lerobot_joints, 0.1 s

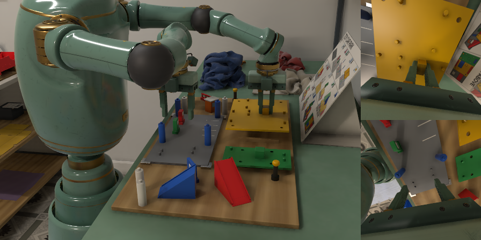R joints 97 37 -92 133 -128 108 -17, 348 -118 930, 0 -1 -100, 98 -21 0, 68. L joints 97 4 -99 54 123 -97 -15, 601 34 887, 0 0 -100, 100 -7 0, 19. Torso joints 279. Base. Camera 523 -1142 1338, -15 91 -38, 99 15 -4
{"right_j1.pos": 97.5, "right_j2.pos": 37.0, "right_j3.pos": -91.9, "right_j4.pos": 132.8, "right_j5.pos": -128.2, "right_j6.pos": 108.4, "right_j7.pos": -16.6, "right_grip.pos": 62, "left_j1.pos": 97.2, "left_j2.pos": 3.7, "left_j3.pos": -99.1, "left_j4.pos": 53.6, "left_j5.pos": 122.7, "left_j6.pos": -96.9, "left_j7.pos": -14.9, "left_grip.pos": 18, "t1.pos": 278.7, "forward.pos": 0.0, "left.pos": 0.0, "turn_left.pos": 0.0}

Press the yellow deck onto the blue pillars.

{"right_j1.pos": 100.7, "right_j2.pos": 43.1, "right_j3.pos": -94.3, "right_j4.pos": 127.0, "right_j5.pos": -125.2, "right_j6.pos": 105.6, "right_j7.pos": -34.3, "right_grip.pos": 62, "left_j1.pos": 101.7, "left_j2.pos": 8.2, "left_j3.pos": -99.1, "left_j4.pos": 65.7, "left_j5.pos": 125.8, "left_j6.pos": -99.2, "left_j7.pos": -6.7, "left_grip.pos": 0, "t1.pos": 278.7, "forward.pos": -0.1, "left.pos": 0.1, "turn_left.pos": 0.0}
